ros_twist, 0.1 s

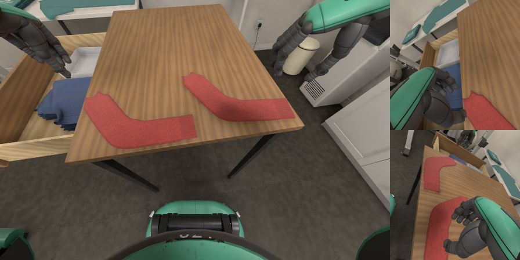R 419 -202 1008, -1 1 -100, 33 95 1, 43, tips 15 18 124, 21 76 125, 4 76 125, -12 77 121, -27 78 110. L 479 317 982, 2 -5 -100, -88 -48 0, 43, tips 15 -18 124, 21 -76 125, 4 -76 125, -13 -76 121, -28 -78 109. Base. Head 0 46. Camera 177 0 1186, 51 0 -86, 0 -100 0

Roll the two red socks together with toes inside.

right_twist: {linear: {x: -0.029, y: 0.159, z: -0.046}, angular: {x: -0.02, y: 0.01, z: 0.39}}
right_gripper: {position: 0.043}
right_thumb: {thumb_x: 0.000, thumb_y: 0.000, thumb_z: 0.000}
right_index: {index_x: 0.000, index_y: 0.000, index_z: 0.000}
right_middle: {middle_x: 0.000, middle_y: 0.000, middle_z: 0.000}
right_ring: {ring_x: 0.000, ring_y: 0.000, ring_z: 0.000}
right_little: {little_x: 0.000, little_y: 0.000, little_z: 0.000}
left_twist: {linear: {x: 0.001, y: 0.000, z: -0.059}, angular: {x: 0.03, y: 0.00, z: 0.17}}
left_gripper: {position: 0.043}
left_thumb: {thumb_x: 0.000, thumb_y: 0.000, thumb_z: 0.000}
left_index: {index_x: 0.000, index_y: 0.000, index_z: 0.000}
left_middle: {middle_x: 0.000, middle_y: 0.000, middle_z: 0.000}
left_ring: {ring_x: 0.000, ring_y: 0.000, ring_z: 0.000}
left_little: {little_x: 0.000, little_y: 0.000, little_z: 0.000}
cmd_vel: {linear: {x: 0.000, y: 0.000}, angular: {z: 0.00}}
head: {pan: 0.00, tilt: 0.00}
